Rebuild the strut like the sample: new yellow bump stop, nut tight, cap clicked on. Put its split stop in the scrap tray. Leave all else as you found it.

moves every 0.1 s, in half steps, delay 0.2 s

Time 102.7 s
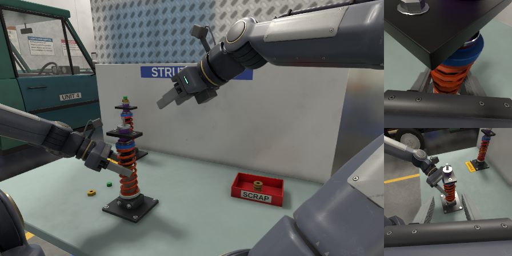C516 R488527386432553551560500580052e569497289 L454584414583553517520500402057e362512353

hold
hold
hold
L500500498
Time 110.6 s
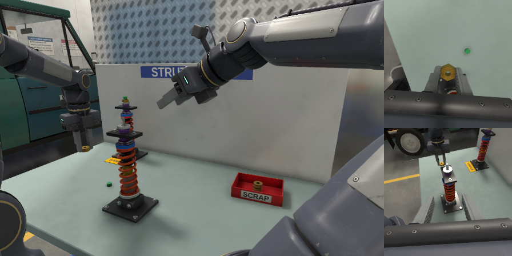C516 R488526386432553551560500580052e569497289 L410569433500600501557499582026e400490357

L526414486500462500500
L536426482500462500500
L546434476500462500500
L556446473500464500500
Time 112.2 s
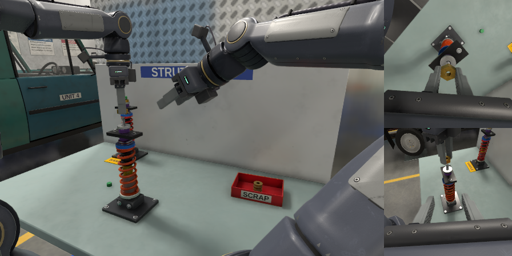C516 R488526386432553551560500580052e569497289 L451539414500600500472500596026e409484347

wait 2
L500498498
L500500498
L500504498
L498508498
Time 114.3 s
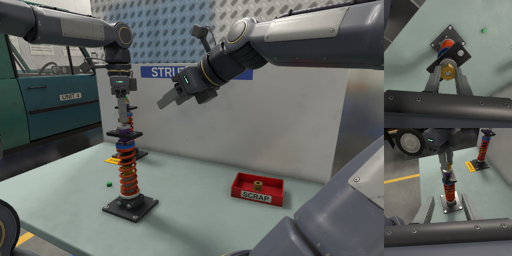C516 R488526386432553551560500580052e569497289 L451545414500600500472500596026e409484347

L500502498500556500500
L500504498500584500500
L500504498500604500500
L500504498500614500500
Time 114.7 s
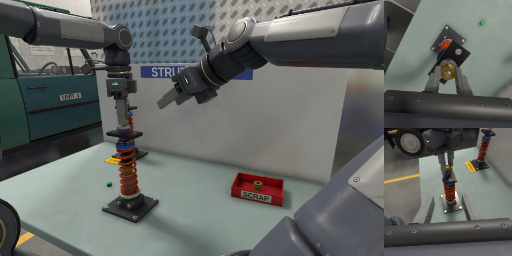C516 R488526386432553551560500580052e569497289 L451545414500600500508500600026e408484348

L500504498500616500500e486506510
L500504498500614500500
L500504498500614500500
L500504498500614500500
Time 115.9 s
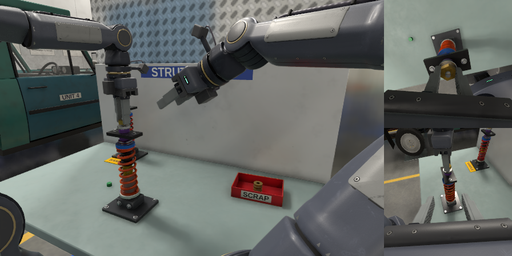C516 R488526386432553551560500580052e569497289 L451545414500600500553500415026e403487352

L500504498500616500500
L500504498500618500500
L500504498500616500500
L500504498500614500500
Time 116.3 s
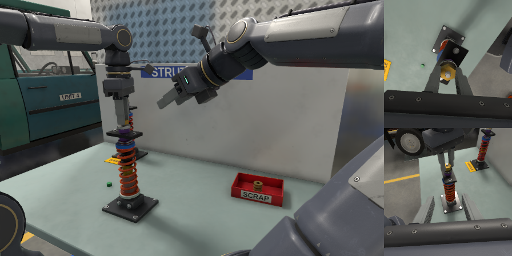C516 R488526386432553551560500580052e569497289 L451546414500600500473500404026e401488353

L500504498500616500500e486510512
L500504498500616500500
L500504498500614500500
L500504498500600500500
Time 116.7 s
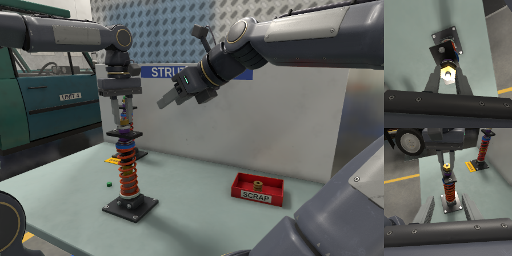C516 R488526386432553551560500580052e569497289 L451546414500600500411500454026e399489355

L500504498500578500512
L500504498500544500500
hold
hold
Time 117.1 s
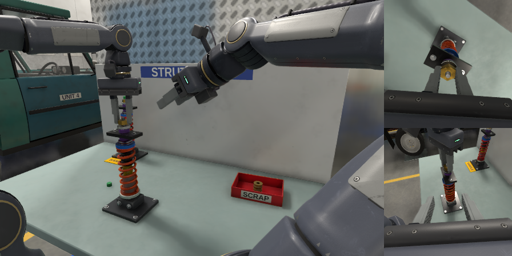C516 R488526386432553551560500580052e569497289 L451546414500600500400500508026e398490356

R500498498
hold
L498498498502494500500
L500498500500464500500
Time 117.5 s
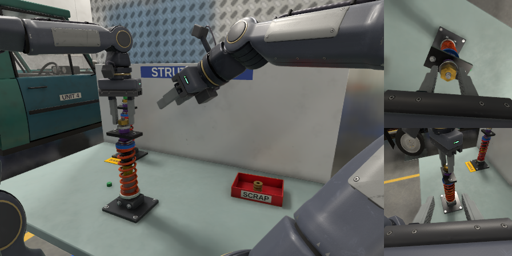C516 R488526386432553551560500580052e569497289 L451546414500600500400500510038e398491356

L500498498500430500500
L500498498500406500500
L498498498500394500500
L500498498500388500500
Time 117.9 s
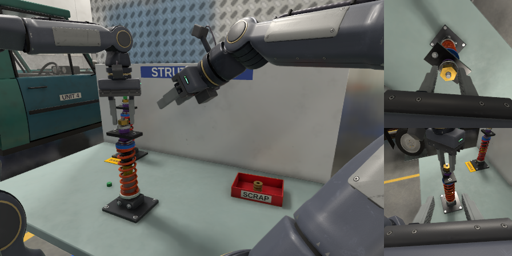C516 R488526386432553551560500580052e569497289 L451546414500600500406500466038e399490355

L500498498502388500500
L500498498502386500500
L498498498500384500500
L500498498500388500500
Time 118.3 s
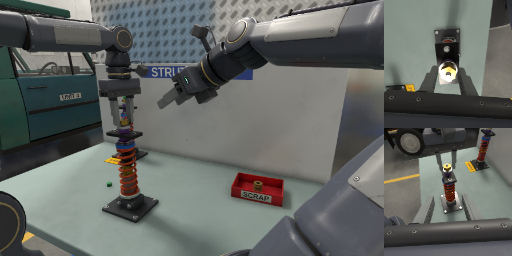C516 R488526386432553551560500580052e569497289 L451546414500600500462500408038e401488353

L500498498500386500500
L500498498500386498500
L498498498500388498500
L498498498500386500500
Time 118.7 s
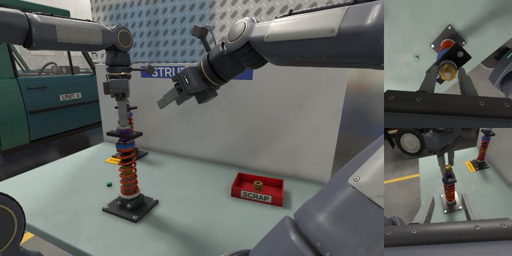C516 R488526386432553551560500580052e569497289 L451546414500600500542500409038e403487352

L500498498500388500500
L500498498500386500500
L500498498500386500500
L500498498500388500500
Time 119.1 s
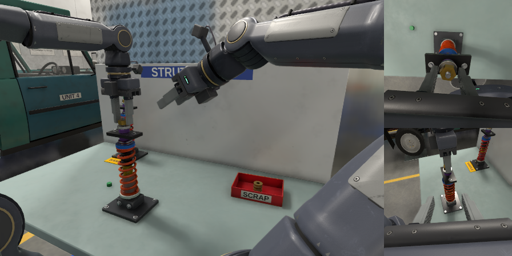C516 R488526386432553551560500580052e569497289 L451546414500600500596500471038e405486350

L500498498500388500500
L498498498500384500500e502500498
L500498498500386500500
L498498498500386500500
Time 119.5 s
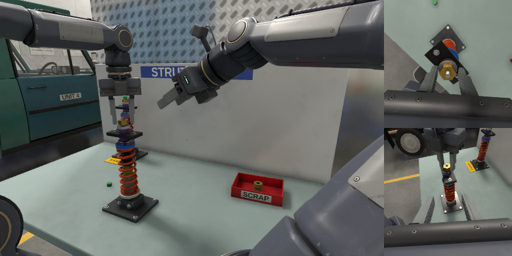C516 R488526386432553551560500580052e569497289 L451546414500600500586500551038e406485350

L500498498502388500500
L500498498502386500500
L500498498500390500500
L498498498500398500500
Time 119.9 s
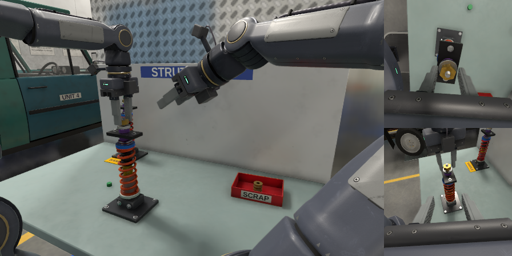C516 R488526386432553551560500580052e569497289 L451546414500600500519500598038e407485348

L498500498500412500500
L500498498500446500500
L500498498500480500500
hold
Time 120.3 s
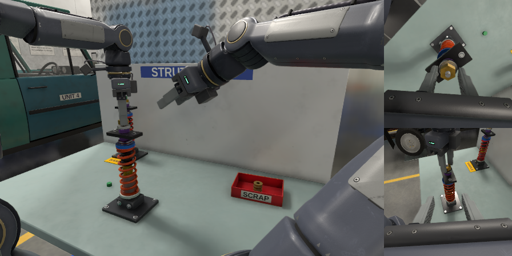C516 R488526386432553551560500580052e569497289 L451546414500600500462500592038e409484348

L498500498502500500462
hold
hold
hold
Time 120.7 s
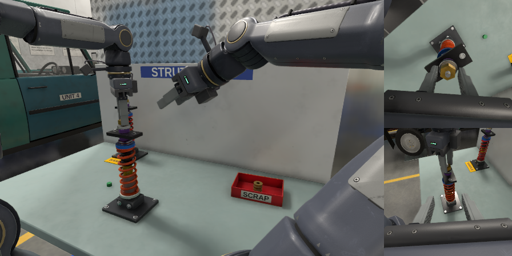C516 R488526386432553551560500580052e569497289 L451546414500600500458499591038e409484347

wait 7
L498500500
hold
hold
L498500500500530500500
L498500500500560500500
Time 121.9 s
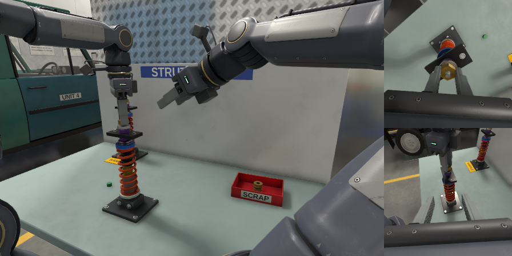C516 R488526386432553551560500580052e569497289 L451546414500600500458500591026e409484347

L498500500500586500500
L498500500500606500500
L498500500500614500500
L498500500500614500500
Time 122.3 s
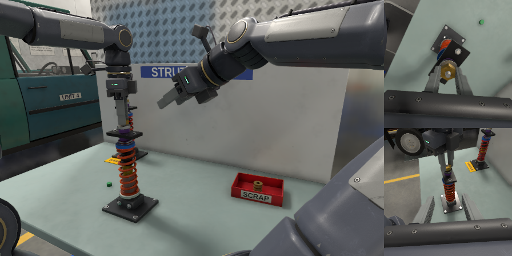C516 R488526386432553551560500580052e569497289 L451546414500600500515500599026e408485348

L498500500500614500500
L498500500500614500500
L498500500500614500500
L498500500500616502500
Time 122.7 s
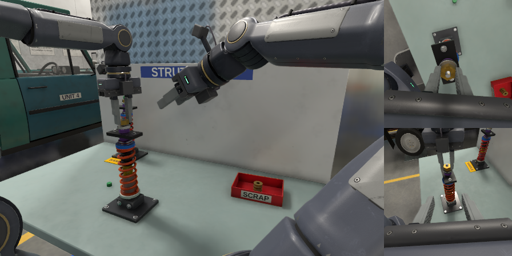C516 R488526386432553551560500580052e569497289 L451546414500600500577500564026e406485349

L498500500500614502500
L498500500500614500500
L498500500500616500500
L498500500500616502500
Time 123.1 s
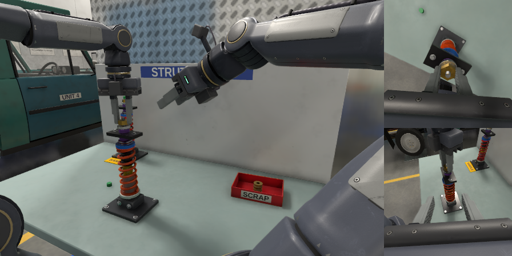C516 R488526386432553551560500580052e569497289 L451546414500600500597500476026e404486350

L498500500502616500500e488508512
L498500500502614500500
L498500500500614500500
L498500500502616500500
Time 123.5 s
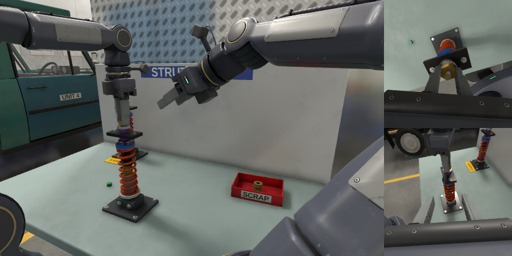C516 R488526386432553551560500580052e569497289 L451546414500600500547500412026e402487352

L498500500502614500500
L498500500502612500500
L498500500502612500500
L498500500502616500500
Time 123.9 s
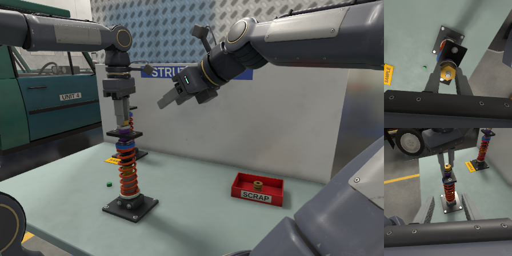C516 R488526386432553551560500580052e569497289 L451546414500600500466500406026e401488353

L498500500502616500500
L498500500502612500500
L498500500500594500500
L498500498500572500512
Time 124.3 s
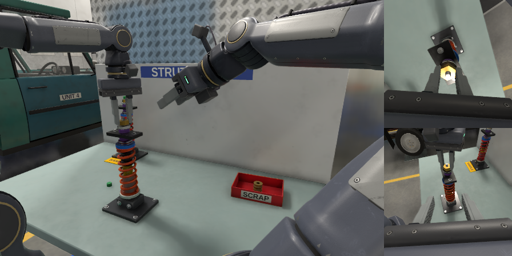C516 R488526386432553551560500580052e569497289 L451546414500600500407500463026e399490355

L498500498502542500500
hold
L498500498500502500500
hold
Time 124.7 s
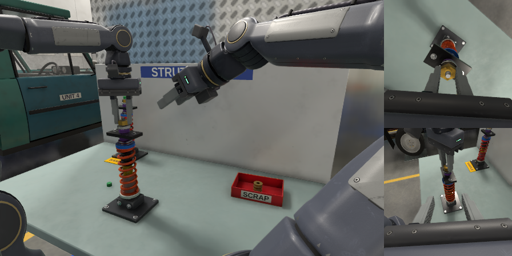C516 R488526386432553551560500580052e569497289 L451546414500600500400500496026e398490356

hold
L500498498502494500500
L500498498502464500500
L500498498500430498500
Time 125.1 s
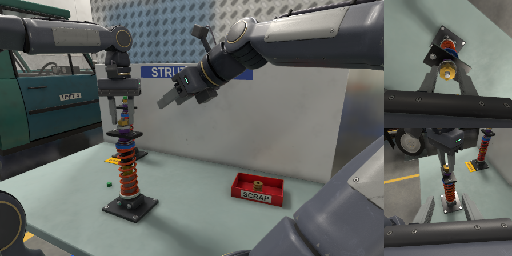C516 R488526386432553551560500580052e569497289 L451546414500600500400500494038e398490356

L500498498500404498500
L498498498500390500500
L500498498500390500500
L500500498500388500500
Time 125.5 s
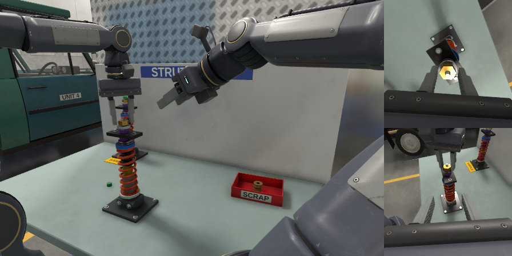C516 R488526386432553551560500580052e569497289 L451546414500600500423500436038e400489354

L500500498500386500500
L500498498500386500500
L500498498500388500500
L498498498500386500500
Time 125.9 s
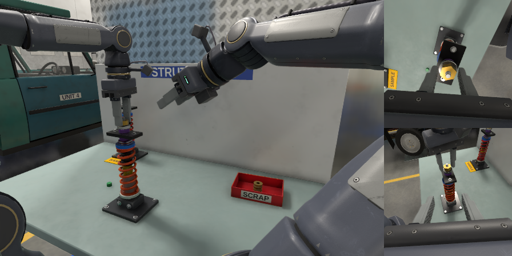C516 R488526386432553551560500580052e569497289 L451546414500600500495500400038e402488352

L498498498500388500500e502498500
L500498498500388500500
L498500498500386500500
L500500498500386500500
